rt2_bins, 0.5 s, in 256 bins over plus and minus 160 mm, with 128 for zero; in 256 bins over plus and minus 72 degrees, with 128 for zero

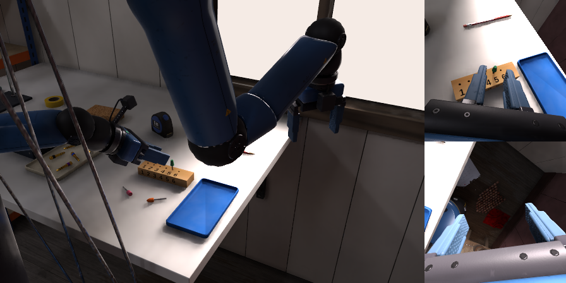R 472 -406 145, 12 -2 -99, 55 -83 8, 94. L 351 -65 78, 66 -46 -59, -58 -82 0, 30. Camera -353 -436 569, 82 28 -50, 32 -95 1

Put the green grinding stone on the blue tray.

0 128 128 128 128 128 128 0 142 118 106 128 128 128 191
